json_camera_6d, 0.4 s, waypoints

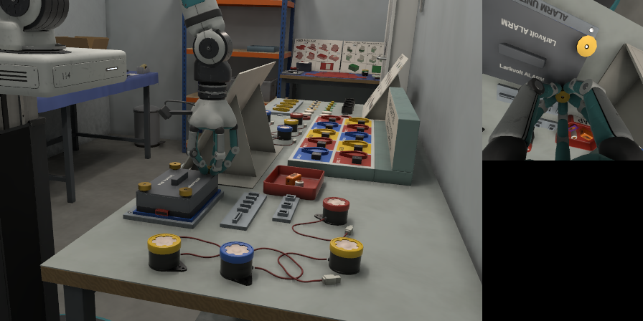R -65 13 1024, -3 96 27, 75 -16 65, 19, tips 0 -17 146, 16 -6 146, 10 15 146, -10 15 146, -17 -6 145. Base. Camera 1168, 4 -96 -28
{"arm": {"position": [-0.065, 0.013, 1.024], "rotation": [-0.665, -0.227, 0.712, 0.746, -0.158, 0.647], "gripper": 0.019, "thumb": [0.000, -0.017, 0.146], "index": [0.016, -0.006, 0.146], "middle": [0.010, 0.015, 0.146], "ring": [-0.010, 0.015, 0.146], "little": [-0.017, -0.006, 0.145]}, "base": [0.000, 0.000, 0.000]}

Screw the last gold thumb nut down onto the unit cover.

{"arm": {"position": [-0.064, 0.012, 1.023], "rotation": [0.107, -0.268, 0.958, 0.994, 0.059, -0.095], "gripper": 0.004, "thumb": [0.000, -0.007, 0.141], "index": [0.003, 0.000, 0.138], "middle": [0.003, 0.004, 0.139], "ring": [-0.003, 0.003, 0.139], "little": [-0.006, -0.003, 0.139]}, "base": [0.000, 0.000, 0.000]}
